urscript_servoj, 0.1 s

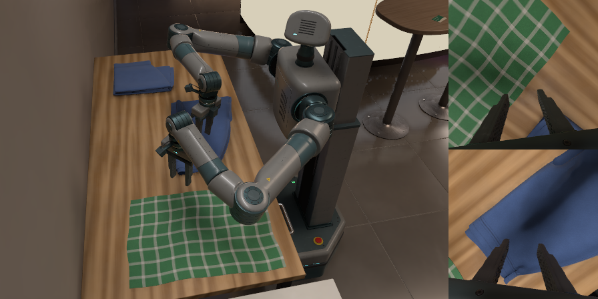R joints 101 12 -89 120 -85 92 -26, 453 26 898, 13 -4 -99, -72 -69 -7, 55. L joints 85 47 -70 112 91 -103 -68, 567 243 897, 5 -3 -100, 73 -68 6, 55. Torso joints 562. Base. Camera 605 1250 1972, -14 -72 -68, -98 19 0
servoj([1.7697, 0.2106, -1.5464, 2.0910, -1.4847, 1.6036, -0.4459]) # right
rq_move(146) # right
servoj([1.4876, 0.8169, -1.2283, 1.9618, 1.5897, -1.8009, -1.1912]) # left
rq_move(145) # left
set_torso([0.562])
set_base([0.000, 0.000, 0.0000])

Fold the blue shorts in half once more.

servoj([1.7636, 0.1432, -1.5662, 2.0619, -1.4969, 1.5952, -0.6137]) # right
servoj([1.4854, 0.7602, -1.2530, 1.9504, 1.6092, -1.7867, -1.3362]) # left
set_torso([0.564])
